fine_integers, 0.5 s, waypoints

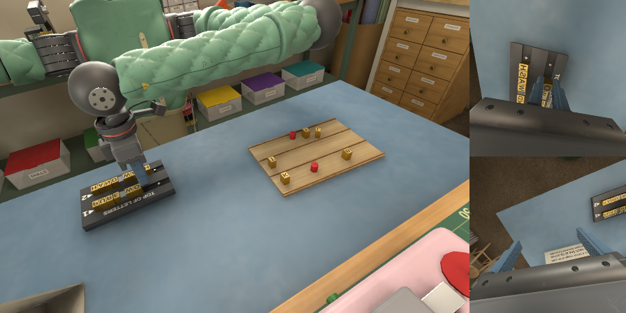R 632 -409 273, 0 0 -100, 0 100 0, 110. L 678 -49 64, -1 1 -100, 99 12 0, 17. Camera 1119 37 442, -72 22 -66, 36 93 -8
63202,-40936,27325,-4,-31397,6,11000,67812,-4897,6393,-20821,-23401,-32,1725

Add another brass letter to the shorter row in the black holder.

63201,-40940,27325,0,-31394,1,11000,67752,-4763,5598,-20811,-23400,-38,1018
